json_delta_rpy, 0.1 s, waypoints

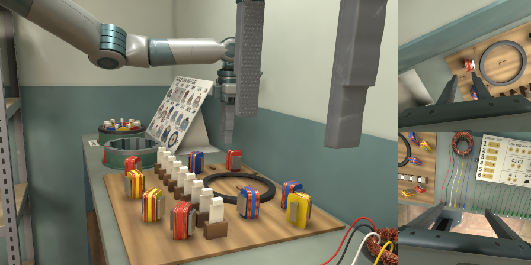R 467 -234 286, 0 0 -100, 0 -100 0, 128. L 720 382 108, 0 0 -100, -23 -97 0, 44. Base. Camera 286 -477 331, 36 91 -21, 93 -37 3

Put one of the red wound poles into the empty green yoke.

{"right": {"position": {"x": 0.7, "y": -0.8, "z": -0.5}, "rotation": {"roll": 0.0, "pitch": -0.1, "yaw": 0.0}}, "left": {"position": {"x": -1.8, "y": -0.4, "z": 1.1}, "rotation": {"roll": 0.1, "pitch": 0.0, "yaw": 0.7}}, "base": {"forward": -0.2, "left": -0.2, "turn_left": 0.0}}
